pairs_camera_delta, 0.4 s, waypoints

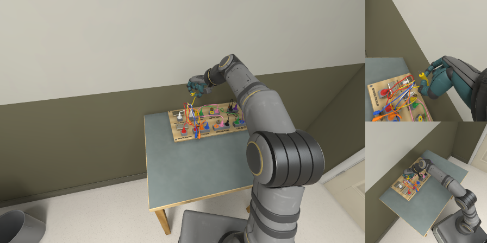R 47 -117 647, -14 60 79, -65 -65 38, 2, tips 14 26 90, 17 45 93, 5 37 52. Base. Camera 654, 0 -70 -71

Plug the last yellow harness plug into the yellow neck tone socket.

position x=+32 y=+57 z=-34 rotation rx=-0.8 ry=-5.3 rz=-26.6 grip=-2 thumb thumb_x=+2 thumb_y=+10 thumb_z=-4 index index_x=+1 index_y=-11 index_z=-7 middle middle_x=+0 middle_y=+0 middle_z=+0 | base forward=+0 left=+0 turn_left=+0.0
